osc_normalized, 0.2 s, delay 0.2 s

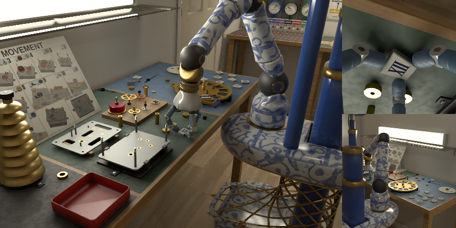R 246 382 786, 5 3 -100, 21 98 4, 36, tips 0 -25 132, 23 13 133, -23 13 133. Base. Camera -149 1212 1269, 43 -80 -41, -88 -48 2

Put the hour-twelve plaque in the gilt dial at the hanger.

[0.000, 0.000, 0.000, 0.000, 0.000, 0.000, 0.79, 0.000, -0.018, 0.001, 0.002, 0.004, 0.001, -0.003, 0.005, 0.001, 0.000, 0.000, 0.000]
